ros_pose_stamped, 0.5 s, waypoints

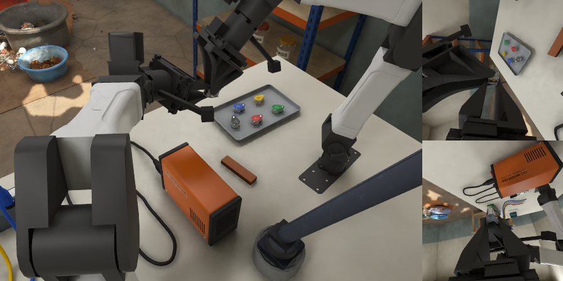R 287 -77 234, 18 67 -72, -96 28 3, 24. L 290 -63 229, 12 -91 -40, 4 40 -91, 17. Camera -106 310 649, 49 -49 -72, -68 -73 3
right_pose: {position: {x: 0.2872, y: -0.0774, z: 0.2344}, orientation: {x: -0.550, y: 0.746, z: 0.236, w: 0.292}}
right_gripper: {position: 0.0241}
left_pose: {position: {x: 0.2901, y: -0.0629, z: 0.2289}, orientation: {x: -0.014, y: 0.835, z: -0.546, w: 0.060}}
left_gripper: {position: 0.0172}

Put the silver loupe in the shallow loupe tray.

right_gripper: {position: 0.0138}
left_pose: {position: {x: 0.2897, y: -0.0623, z: 0.2287}, orientation: {x: -0.014, y: 0.835, z: -0.547, w: 0.056}}
left_gripper: {position: 0.0328}
